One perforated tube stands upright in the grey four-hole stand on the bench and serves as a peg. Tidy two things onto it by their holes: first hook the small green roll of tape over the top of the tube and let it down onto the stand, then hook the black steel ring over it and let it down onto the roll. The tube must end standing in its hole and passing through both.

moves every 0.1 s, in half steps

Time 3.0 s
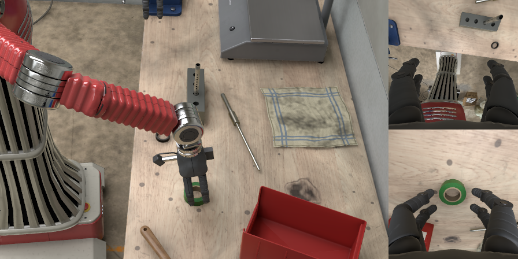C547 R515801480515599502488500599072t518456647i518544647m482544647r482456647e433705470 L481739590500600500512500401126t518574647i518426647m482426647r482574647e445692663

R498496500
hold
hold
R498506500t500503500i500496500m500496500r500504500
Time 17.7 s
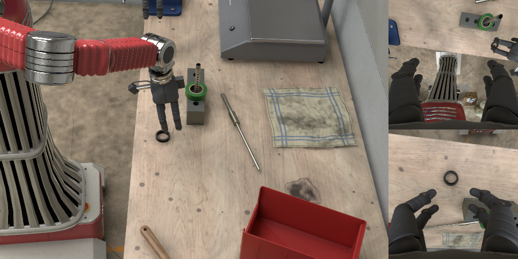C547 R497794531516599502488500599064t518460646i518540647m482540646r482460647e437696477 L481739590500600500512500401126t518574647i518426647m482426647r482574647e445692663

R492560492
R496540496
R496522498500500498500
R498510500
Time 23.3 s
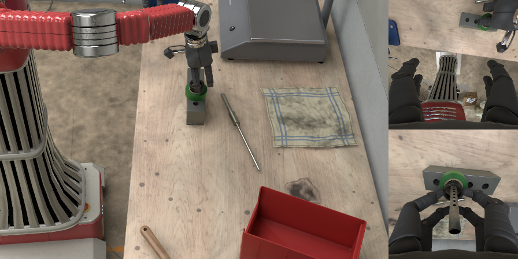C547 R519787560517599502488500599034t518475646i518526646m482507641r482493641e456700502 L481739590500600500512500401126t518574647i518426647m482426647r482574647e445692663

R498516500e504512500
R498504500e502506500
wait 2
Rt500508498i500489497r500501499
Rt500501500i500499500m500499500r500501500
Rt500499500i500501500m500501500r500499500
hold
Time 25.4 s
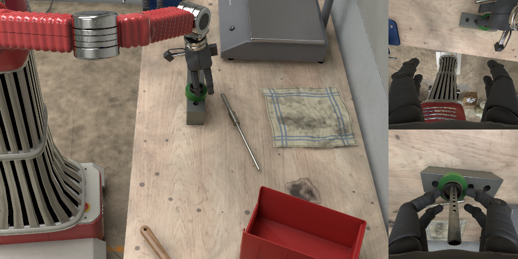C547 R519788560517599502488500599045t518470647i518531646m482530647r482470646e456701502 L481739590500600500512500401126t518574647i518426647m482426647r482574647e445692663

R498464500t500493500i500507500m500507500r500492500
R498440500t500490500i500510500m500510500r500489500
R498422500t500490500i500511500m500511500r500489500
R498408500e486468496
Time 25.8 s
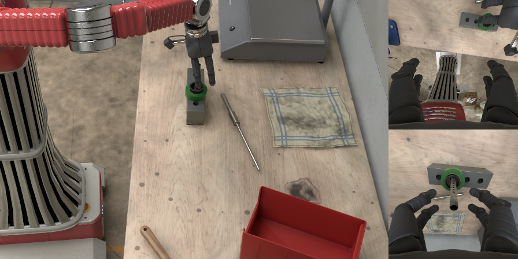C547 R519775560517598502488500599066t518459647i518541646m482541647r482459646e454696501 L481739590500600500512500401126t518574647i518426647m482426647r482574647e445692663

R496404496t500496500e484468493
R487414480e477468481
R479420461e467472465
R468444443e462484449
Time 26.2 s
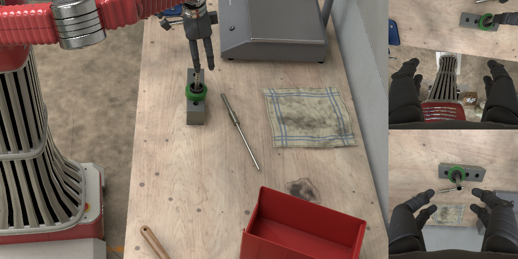C547 R516757554517598503488500599071t518456647i518544646m482544647r482457646e449689497 L481739591500600500512500401126t518574647i518426647m482426647r482574647e445692663

R464464433e458492440
R472480445e468498453
R481486463
R489492484
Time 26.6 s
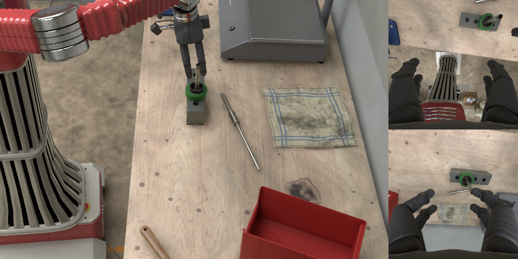C547 R511754544517598503488499599071t518456647i518544646m482544647r482457646e441688487 L481738590500600500512500401126t518574647i518426647m482426647r482574647e445692663

R494496494
hold
hold
hold
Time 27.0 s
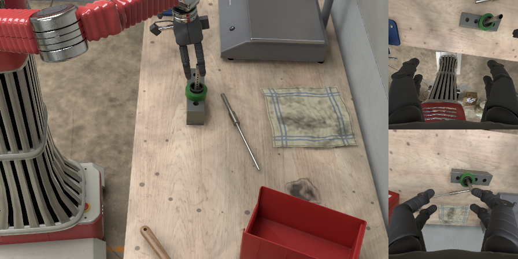C547 R510754544517598502488500599071t518456647i518544646m482544647r482457646e441688486 L481739590500600500512500401126t518574647i518426647m482426647r482574647e445692663

hold
hold
hold
hold
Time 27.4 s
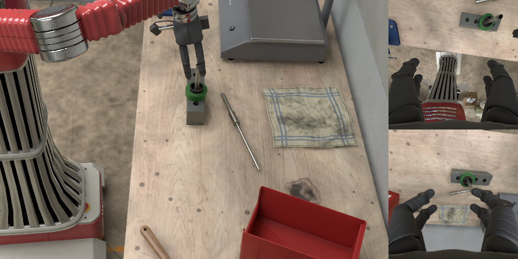C547 R510754544517598502488500599071t518456647i518544646m482544647r482457646e441688486 L481739590500600500512500401126t518574647i518426647m482426647r482574647e445692663

done
